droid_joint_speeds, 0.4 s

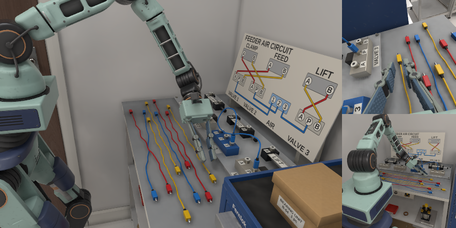R joints -14 62 -13 92 -56 51 -38, 553 -178 54, 1 -79 -61, -100 -1 0, 21. Torso joints 401. Base. Camera 272 -794 504, 23 87 -43, 97 -25 2

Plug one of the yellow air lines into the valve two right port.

[0.14, 0.18, -0.09, -0.07, -0.11, -0.20, 0.04, 0.85, 0.000, 0.000, 0.000, 0.000]
